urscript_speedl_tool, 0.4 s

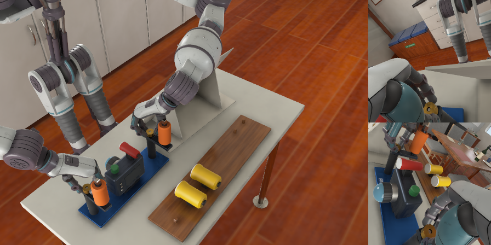R -305 929 665, 0 100 0, 99 0 16, 18, tips 20 38 152, 34 77 154, 8 76 153. L -123 928 907, 0 100 0, 100 0 -9, 19, tips 23 -38 153, 34 -78 154, 8 -77 153. Base. Camera 1080, 0 70 71, 100 0 0

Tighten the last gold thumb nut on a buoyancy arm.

speedl(in_tool([0.000, 0.001, 0.000, 0.01, -0.01, 0.00]), a=5) # right
rq_move(247) # right
set_thumb([-0.005, -0.016, 0.005]) # right
set_index([0.002, 0.006, 0.003]) # right
set_middle([0.000, 0.006, 0.003]) # right
speedl(in_tool([0.000, 0.000, 0.000, 0.00, 0.00, 0.00]), a=5) # left
rq_move(246) # left
set_thumb([-0.001, 0.021, 0.007]) # left
set_index([0.001, -0.009, 0.000]) # left
set_middle([0.001, -0.009, 0.004]) # left
set_base([0.000, 0.000, 0.000])
